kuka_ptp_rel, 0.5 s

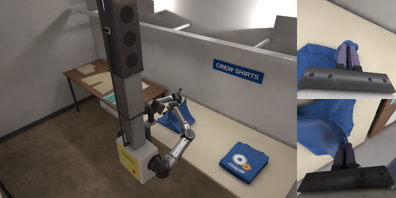R joints 90 -8 -67 65 73 -74 65, 585 219 236, 31 54 -79, -20 84 50, 5. L joints 96 28 -84 61 58 -62 -127, 799 240 239, 76 6 -64, 19 -97 13, 7. Torso joints 188. Base. Camera -629 -995 1529, 51 65 -55, 76 -65 -7

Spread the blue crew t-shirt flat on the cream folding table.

R: PTP_REL {A1 -0.49, A2 3.46, A3 -0.18, A4 3.34, A5 -0.63, A6 -0.66, A7 2.03}
R: GRIP(4.2)
L: PTP_REL {A1 0.32, A2 -4.37, A3 -0.94, A4 -3.94, A5 1.37, A6 1.68, A7 -1.60}
L: GRIP(5.2)
SET_torso({t1 1.0})
SET_base({forward 0.0, left 0.0, turn_left 2.84})
